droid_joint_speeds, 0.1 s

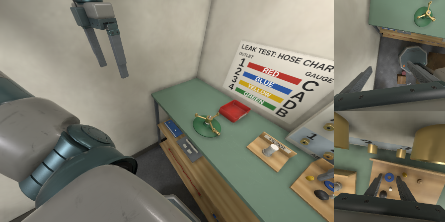R joints 88 57 -86 107 -91 92 -113, 575 -346 21, 0 0 -100, -30 -95 0, 51. L joints 27 125 4 123 135 -98 29, 289 448 327, 0 0 -100, 0 -100 0, 128. Torso joints 585. Base. Camera 116 53 494, 55 46 -70, 64 -77 0

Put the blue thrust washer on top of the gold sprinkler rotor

[0.01, -0.01, -0.02, 0.07, -0.07, 0.02, 0.08, 0.91, 0.00, 0.00, 0.00, 0.00, 0.00, 0.00, 0.00, 0.00, 0.000, 0.000, 0.000, 0.00]
